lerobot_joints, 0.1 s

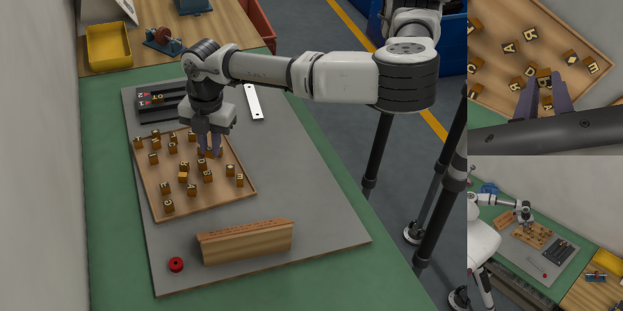R joints -61 103 98 114 81 77 76, 693 38 88, 0 0 -100, -80 60 0, 18. Torso joints 627. Base. Camera 822 780 772, -17 -71 -68, -96 26 -3
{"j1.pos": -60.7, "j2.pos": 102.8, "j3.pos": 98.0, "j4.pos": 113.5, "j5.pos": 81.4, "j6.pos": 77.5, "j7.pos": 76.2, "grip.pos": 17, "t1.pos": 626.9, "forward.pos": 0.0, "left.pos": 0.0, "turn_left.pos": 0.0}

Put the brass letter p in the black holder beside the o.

{"j1.pos": -52.6, "j2.pos": 103.8, "j3.pos": 99.0, "j4.pos": 111.7, "j5.pos": 80.2, "j6.pos": 76.0, "j7.pos": 45.2, "grip.pos": 0, "t1.pos": 626.9, "forward.pos": -0.3, "left.pos": -0.1, "turn_left.pos": 0.0}
